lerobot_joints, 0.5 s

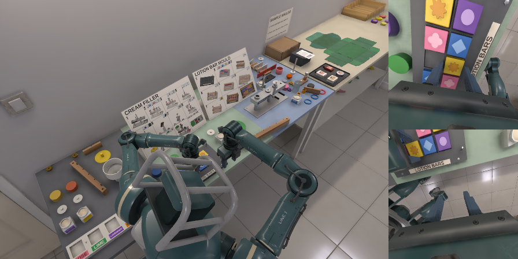R joints 111 11 -92 89 -70 93 7, 419 23 168, 0 0 -100, 94 -33 0, 48. L joints 78 52 -74 125 -93 99 53, 368 187 45, 1 0 -100, -32 -95 0, 48. Torso joints 249. Base. Camera -161 -218 1056, 55 40 -73, 54 -84 -5
{"right_j1.pos": 111.0, "right_j2.pos": 10.7, "right_j3.pos": -91.6, "right_j4.pos": 88.6, "right_j5.pos": -69.6, "right_j6.pos": 92.6, "right_j7.pos": 7.3, "right_grip.pos": 44, "left_j1.pos": 77.7, "left_j2.pos": 52.1, "left_j3.pos": -74.2, "left_j4.pos": 124.6, "left_j5.pos": -93.2, "left_j6.pos": 99.0, "left_j7.pos": 52.7, "left_grip.pos": 44, "t1.pos": 248.8, "forward.pos": 0.0, "left.pos": 0.0, "turn_left.pos": 0.0}

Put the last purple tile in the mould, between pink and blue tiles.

{"right_j1.pos": 111.1, "right_j2.pos": 10.7, "right_j3.pos": -91.5, "right_j4.pos": 88.5, "right_j5.pos": -69.5, "right_j6.pos": 92.7, "right_j7.pos": 7.3, "right_grip.pos": 44, "left_j1.pos": 93.6, "left_j2.pos": 54.8, "left_j3.pos": -74.7, "left_j4.pos": 123.3, "left_j5.pos": -78.3, "left_j6.pos": 103.8, "left_j7.pos": 51.7, "left_grip.pos": 44, "t1.pos": 247.5, "forward.pos": 0.1, "left.pos": -0.2, "turn_left.pos": 0.0}
